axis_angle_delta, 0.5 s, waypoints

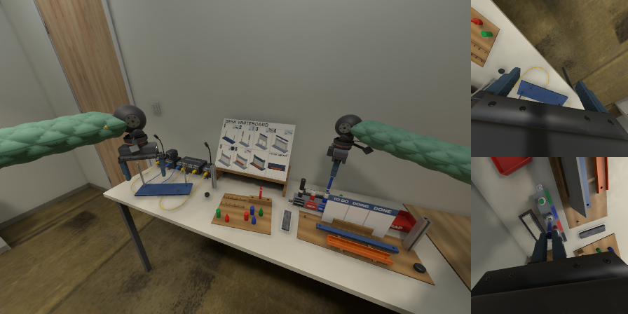R 631 -585 214, 0 0 -100, -70 71 0, 11. L 716 186 262, 0 0 -100, 0 100 0, 110. Base. Camera 151 -24 579, 88 -21 -44, -23 -97 0

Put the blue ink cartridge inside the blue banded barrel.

right position: 0.0 0.1 -4.1; rotation: -1.00 0.07 0.02 1.2; gripper: 0.9
left position: 0.0 0.0 0.0; rotation: -0.64 -0.77 -0.04 0.1
base: 0.0 0.0 0.0
